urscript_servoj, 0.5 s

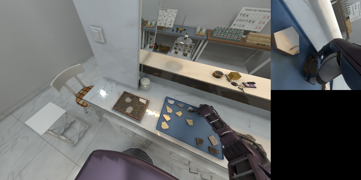R joints 47 33 -69 52 16 -45 45, 602 -321 18, -2 -38 -93, 100 -9 2, 24, tips 12 12 104, 13 62 105, 5 37 61, -8 34 54, -18 33 49. Torso joints 823. Base. Camera 120 28 688, 56 25 -79, 41 -91 0
servoj([0.8251, 0.5696, -1.2068, 0.9118, 0.2806, -0.7928, 0.7853])
rq_move(178)
set_thumb([0.012, 0.012, 0.104])
set_index([0.013, 0.062, 0.105])
set_middle([0.005, 0.037, 0.061])
set_ring([-0.008, 0.034, 0.054])
set_little([-0.018, 0.033, 0.049])
set_torso([0.823])
set_base([0.000, 0.000, 0.0000])

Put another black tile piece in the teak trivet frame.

servoj([0.8515, 0.6390, -1.2030, 1.1050, 0.3243, -0.8849, 0.7223])
rq_move(225)
set_thumb([0.013, 0.018, 0.104])
set_index([0.013, 0.058, 0.105])
set_middle([0.005, 0.037, 0.057])
set_ring([-0.008, 0.034, 0.051])
set_little([-0.017, 0.034, 0.047])
